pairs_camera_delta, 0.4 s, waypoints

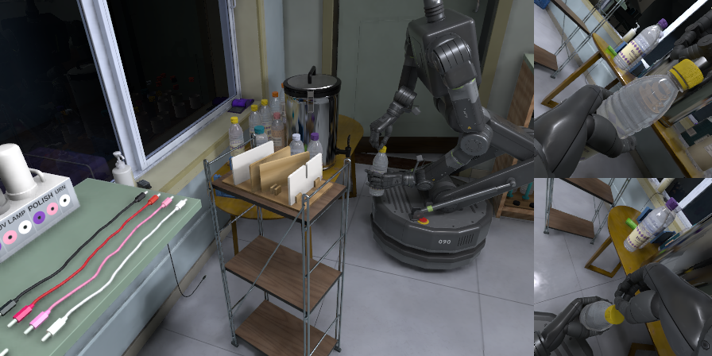R 479 -134 1601, 5 86 50, -95 20 -25, 0, tips 21 48 120, 23 60 125, 6 56 124, -10 43 57, -22 41 51. L 468 -32 1694, -67 -32 67, 74 -34 58, 32, tips 15 -19 125, 24 -75 128, 4 -56 119, -14 -59 119, -28 -92 108. Base. Camera 1278, -6 -86 -51

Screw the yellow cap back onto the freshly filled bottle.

R: position x=+0 y=-18 z=-9 rotation rx=+0.0 ry=-10.6 rz=-6.7 grip=+42 thumb thumb_x=-5 thumb_y=-30 thumb_z=+4 index index_x=+1 index_y=+15 index_z=+0 middle middle_x=+0 middle_y=+19 middle_z=+1 ring ring_x=+0 ring_y=-2 ring_z=+9 little little_x=+1 little_y=-2 little_z=+7 | L: position x=-2 y=-1 z=-1 rotation rx=+1.1 ry=+0.1 rz=+0.1 grip=-17 thumb thumb_x=+4 thumb_y=-10 thumb_z=-1 index index_x=+0 index_y=+1 index_z=+0 middle middle_x=+0 middle_y=+1 middle_z=+0 ring ring_x=+0 ring_y=+4 ring_z=-2 little little_x=+1 little_y=+1 little_z=+1 | base forward=+0 left=+0 turn_left=+0.0
